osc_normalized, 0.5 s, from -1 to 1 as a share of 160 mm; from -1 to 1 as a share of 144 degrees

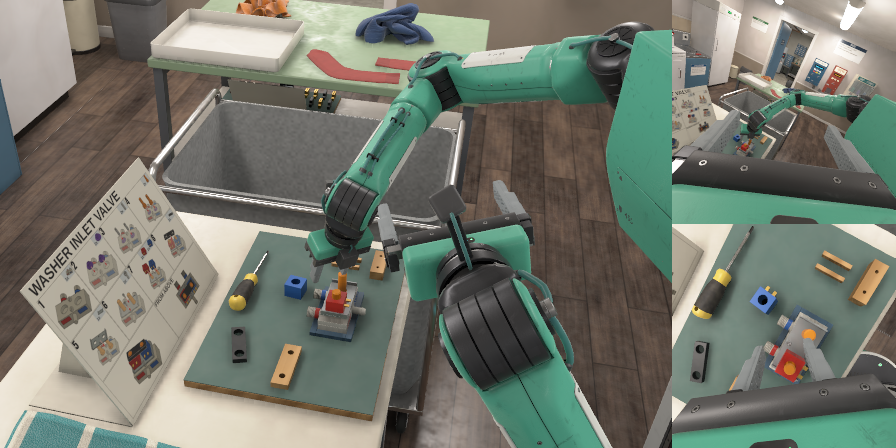R 519 -366 128, 9 -34 -94, -97 -25 0, 49. L 519 124 595, -14 -99 -7, -97 12 21, 110. Base. Camera 786 742 1028, -20 -80 -57, -98 22 4

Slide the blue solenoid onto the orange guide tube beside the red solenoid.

[0.019, -0.131, -0.012, -0.031, 0.011, -0.394, 0.11, 0.000, 0.000, 0.000, 0.000, 0.000, 0.000, -1.00, 0.000, 0.000, 0.000]
